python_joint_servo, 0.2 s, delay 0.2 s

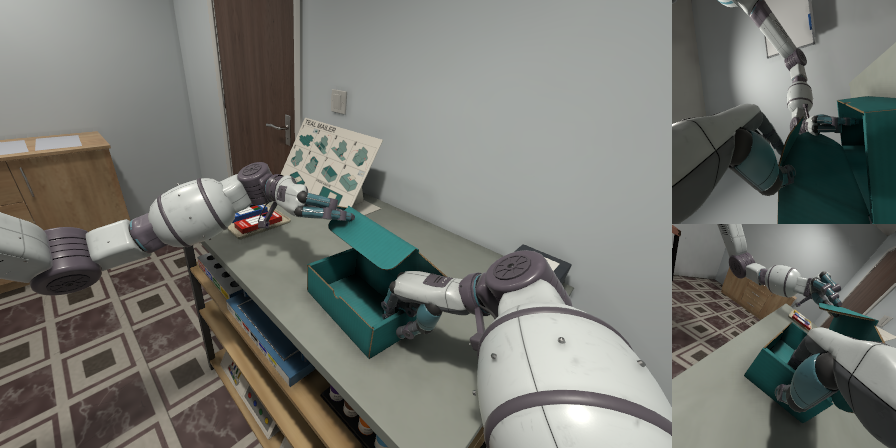R joints 77 42 -61 77 113 -69 -73, 748 -155 49, 0 24 -97, -5 97 24, 0, tips 23 48 152, 24 73 155, 9 56 77. L joints 51 25 -20 89 119 -60 -133, 779 45 199, 67 -72 -19, 60 67 -44, 10, tips 25 -40 151, 23 -85 154, 9 -55 82. Torso joints 499. Base. Camera 346 -378 509, 61 63 -48, 74 -67 5
right.servo_j([1.343, 0.729, -1.061, 1.350, 1.967, -1.208, -1.282])
right.gripper.move(0.000)
right.move_thumb(0.023, 0.048, 0.152)
right.move_index(0.024, 0.073, 0.155)
right.move_middle(0.009, 0.056, 0.077)
left.servo_j([0.888, 0.439, -0.349, 1.559, 2.082, -1.055, -2.316])
left.gripper.move(0.010)
left.move_thumb(0.025, -0.040, 0.151)
left.move_index(0.023, -0.085, 0.154)
left.move_middle(0.009, -0.055, 0.082)
torso.move(0.499)
base.move(0.000, 0.000, 0.000)

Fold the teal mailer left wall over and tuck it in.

right.servo_j([1.343, 0.717, -1.070, 1.327, 1.962, -1.218, -1.290])
right.move_thumb(0.023, 0.058, 0.149)
right.move_index(0.026, 0.062, 0.151)
right.move_middle(0.009, 0.056, 0.079)
left.servo_j([0.962, 0.422, -0.381, 1.441, 2.141, -1.177, -2.336])
left.gripper.move(0.035)
left.move_thumb(0.021, -0.016, 0.153)
left.move_index(0.022, -0.099, 0.154)
left.move_middle(0.009, -0.054, 0.090)
torso.move(0.497)
